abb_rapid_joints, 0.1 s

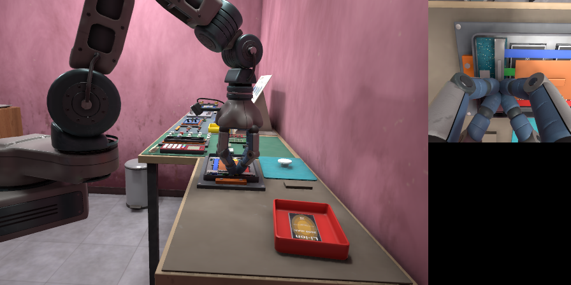R joints 60 -46 9 120 0 51 -17, 454 -224 38, 0 0 -100, 100 4 0, 6, tips 0 -13 157, 12 0 157, 0 12 157, -9 0 155. Torso joints 507. Base. Camera -26 -689 240, 64 74 -21, 76 -65 3
MoveAbsJ [60.1,-45.5,8.6,119.9,-0.1,51.4,-16.7], vmax, fine, tool0;
g_MoveTo 6.2;
Set_thumb [0.0,-12.8,157.2];
Set_index [12.1,0.0,156.6];
Set_middle [0.0,12.4,157.1];
Set_ring [-9.2,0.0,155.2];
Set_torso [506.6];
Set_base [0.0,0.0,0.0];

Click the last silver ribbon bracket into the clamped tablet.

MoveAbsJ [60.1,-45.5,8.7,119.9,-0.2,51.4,-16.7], vmax, fine, tool0;
g_MoveTo 7.6;
Set_thumb [0.0,-14.9,156.7];
Set_index [15.1,0.0,156.1];
Set_middle [0.0,14.4,156.6];
Set_ring [-14.7,0.0,156.7];
